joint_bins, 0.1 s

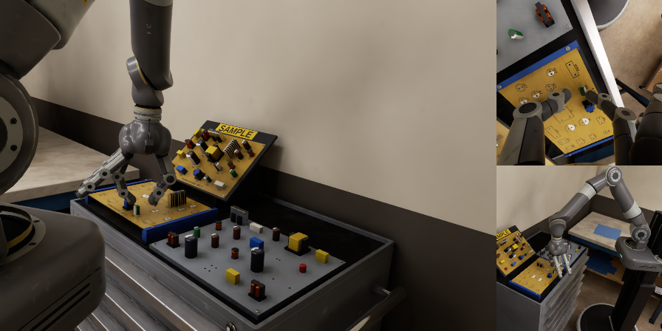R joints 13 38 30 105 -32 52 -109, 577 119 66, -4 7 -100, -51 85 8, 25, tips 0 -27 176, 30 125 157, 0 22 178, -30 123 158. Torso joints 899. Base. Camera -177 -329 378, 93 25 -26, 27 -96 5

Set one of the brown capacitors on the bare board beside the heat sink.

136 127 128 129 127 129 118 38 128 128 128 128 128 128 128 128 128 128 128 128 128 128 128 128
